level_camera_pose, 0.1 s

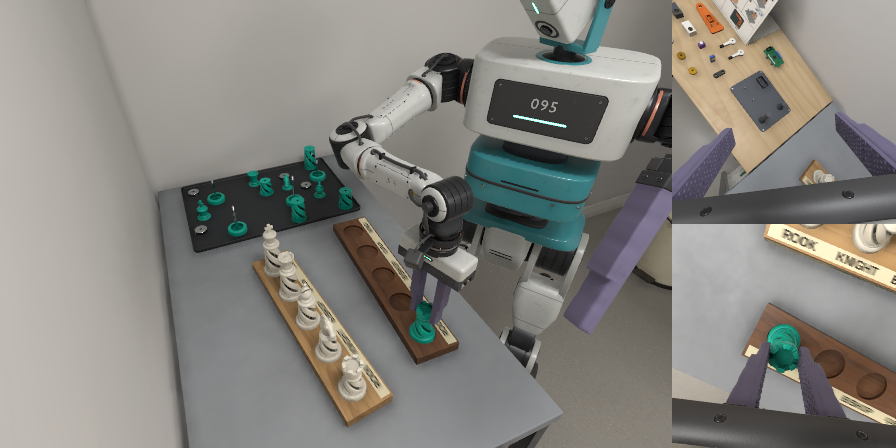R 164 614 509, 0 100 0, -67 0 74, 35. L 257 285 199, -42 82 -38, -91 -40 14, 128. Camera 1506, -1 62 79, 100 1 0
R541653377500600500433500574035 L564571300458582462409460514128

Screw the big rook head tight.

R541654377500600500472500596000
